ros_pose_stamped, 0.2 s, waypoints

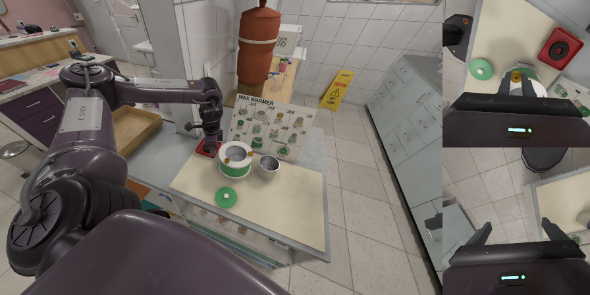R 458 -352 336, 0 0 -100, 0 100 0, 110. L 470 322 179, 0 0 -100, 85 53 0, 22. Base. Head 34 48. Camera 121 44 695, 56 37 -74, 55 -83 0
right_pose: {position: {x: 0.4583, y: -0.3525, z: 0.3360}, orientation: {x: 0.000, y: -1.000, z: 0.002, w: 0.000}}
right_gripper: {position: 0.1100}
left_pose: {position: {x: 0.4700, y: 0.3223, z: 0.1787}, orientation: {x: 0.484, y: 0.875, z: -0.001, w: 0.000}}
left_gripper: {position: 0.0221}
base: {forward: 0.0000, left: 0.0000, turn_left: 0.000}
head: {pan: 0.586, tilt: 0.837}

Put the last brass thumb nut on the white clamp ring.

right_pose: {position: {x: 0.4582, y: -0.3529, z: 0.3361}, orientation: {x: 0.000, y: -1.000, z: 0.000, w: 0.001}}
left_pose: {position: {x: 0.5041, y: 0.3163, z: 0.1890}, orientation: {x: 0.304, y: 0.953, z: -0.001, w: 0.000}}
left_gripper: {position: 0.0123}
base: {forward: 0.0003, left: 0.0002, turn_left: -0.001}
